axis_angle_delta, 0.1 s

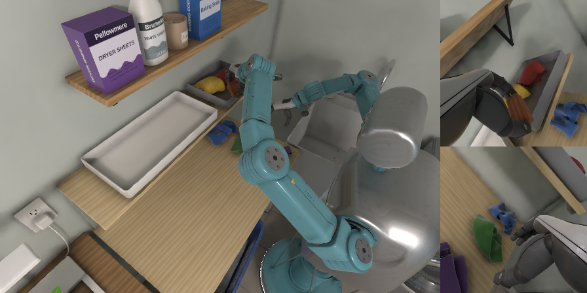R 456 -249 1043, 0 0 -100, 99 11 0, 69, tips 15 5 125, 21 88 126, 4 89 125. L 597 -67 1271, 24 -10 -96, -81 52 -26, 55, tips 15 -11 124, 21 -80 125, 5 -81 125. Base. Camera 229 590 1787, 36 -56 -75, -82 -57 3

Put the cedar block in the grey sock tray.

right position: 0.0 0.0 0.0; gripper: 6.9; thumb: 0.0 0.0 0.0; index: 0.0 0.0 0.0; middle: 0.0 -0.1 0.0
left position: 2.4 -1.1 -0.3; rotation: 0.55 -0.50 -0.67 1.5; gripper: 4.0; thumb: 0.2 -1.7 -0.2; index: 0.0 1.0 -0.1; middle: 0.0 0.5 -0.1
